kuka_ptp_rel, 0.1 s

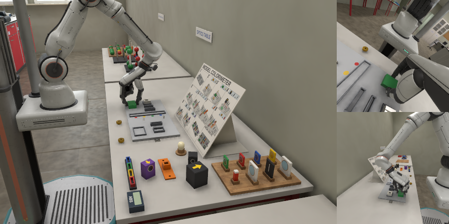R joints -13 26 112 -20 92 162, 412 91 37, 2 -1 -100, -100 0 -2, 19, tips 21 39 176, 21 95 177, 10 63 89, -14 61 79, -31 59 72. Torso joints 471. Base. Camera 280 -1331 592, 21 89 -40, 97 -23 -1

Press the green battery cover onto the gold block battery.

PTP_REL {A1 -0.05, A2 0.48, A3 0.05, A4 0.32, A5 -0.68, A6 0.24}
GRIP(3.7)
